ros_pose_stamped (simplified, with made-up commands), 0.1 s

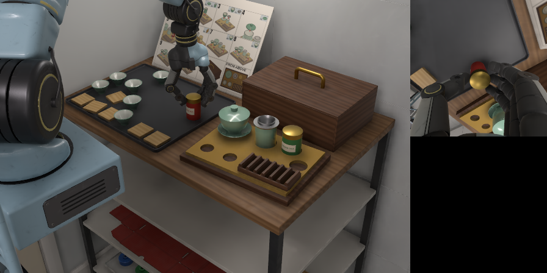R 682 283 75, 4 -2 -100, 86 -51 5, 40, tips 0 -30 175, 30 29 177, 0 33 178, -30 28 177. Base. Camera -198 -745 838, 56 62 -56, 73 -68 -3
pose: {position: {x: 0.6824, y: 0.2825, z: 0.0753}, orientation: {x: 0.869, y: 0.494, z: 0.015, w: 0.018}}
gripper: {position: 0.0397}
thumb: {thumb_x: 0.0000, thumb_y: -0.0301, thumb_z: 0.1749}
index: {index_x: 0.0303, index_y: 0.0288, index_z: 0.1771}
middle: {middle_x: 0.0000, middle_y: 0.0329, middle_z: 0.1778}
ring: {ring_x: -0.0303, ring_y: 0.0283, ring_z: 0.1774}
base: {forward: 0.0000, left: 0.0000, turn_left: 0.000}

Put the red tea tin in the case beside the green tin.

pose: {position: {x: 0.6823, y: 0.2816, z: 0.0821}, orientation: {x: 0.869, y: 0.494, z: 0.015, w: 0.018}}
gripper: {position: 0.0247}
thumb: {thumb_x: 0.0000, thumb_y: -0.0226, thumb_z: 0.1729}
index: {index_x: 0.0303, index_y: 0.0248, index_z: 0.1762}
middle: {middle_x: 0.0000, middle_y: 0.0239, middle_z: 0.1763}
ring: {ring_x: -0.0303, ring_y: 0.0240, ring_z: 0.1764}
base: {forward: 0.0003, left: 0.0000, turn_left: 0.000}
